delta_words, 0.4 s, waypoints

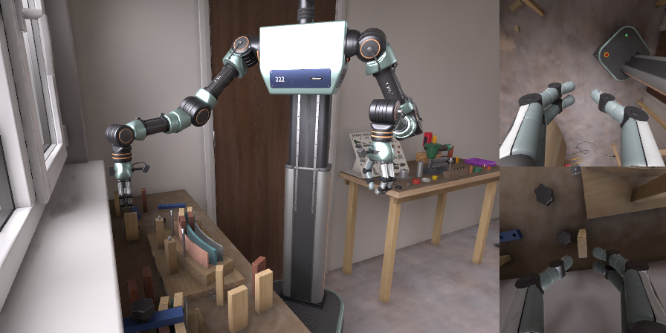R -424 381 1003, -1 100 1, 34 1 -94, 29, tips 0 -24 146, 12 23 147, -12 22 147. L 391 303 918, 0 100 1, -33 -1 94, 23, tips 0 21 145, 12 -19 146, -12 -19 146. Base. Camera 1320, 0 25 97, 100 1 0

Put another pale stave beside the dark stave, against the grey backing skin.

R left 2 down 25 away 1 tipright 1t500501500i500499500m500499500 L left 1 up 1 away 1 tipaway 0 open 1t500501500i500500500m500500500 B500500500
